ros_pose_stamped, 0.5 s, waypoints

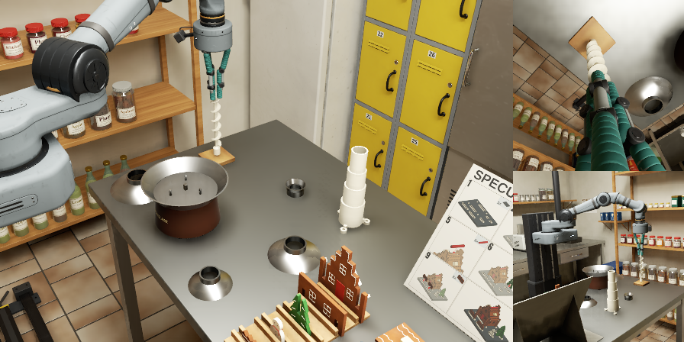R 647 277 1094, 0 0 -100, 0 -100 0, 8. Base. Camera -30 -897 1748, 47 68 -56, 82 -57 1
pose: {position: {x: 0.6473, y: 0.2771, z: 1.0940}, orientation: {x: -1.000, y: 0.002, z: 0.002, w: 0.001}}
gripper: {position: 0.0082}
base: {forward: 0.0000, left: 0.0000, turn_left: 0.000}

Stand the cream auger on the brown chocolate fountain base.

pose: {position: {x: 0.6220, y: 0.2581, z: 1.1740}, orientation: {x: -1.000, y: 0.000, z: 0.000, w: 0.000}}
gripper: {position: 0.0001}
